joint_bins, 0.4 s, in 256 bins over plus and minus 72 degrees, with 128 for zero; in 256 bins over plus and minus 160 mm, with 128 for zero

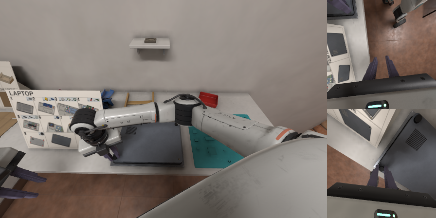R joints 66 -4 -83 77 -115 93 78, 407 92 852, -1 0 -100, 2 -100 0, 20. L joints 75 73 -83 120 -97 86 118, 375 327 918, 0 0 -100, -94 33 0, 31. Torso joints 399. Base. Head -24 47. Camera 143 -33 1368, 62 -28 -73, -41 -91 0

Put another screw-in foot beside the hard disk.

127 128 128 128 128 127 128 30 128 128 128 128 128 128 128 63 128 128 128 128 128 128
